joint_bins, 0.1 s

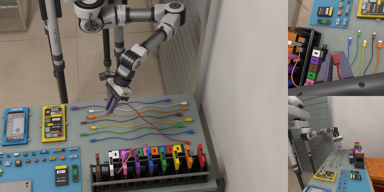R joints -79 92 82 133 -101 -62 -154, 635 -32 206, 26 -48 -84, -96 -22 -17, 15. Torso joints 665. Base. Camera 1721 -283 1624, -60 22 -77, 31 95 3

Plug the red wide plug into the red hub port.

123 137 124 127 129 118 133 18 128 128 128 128
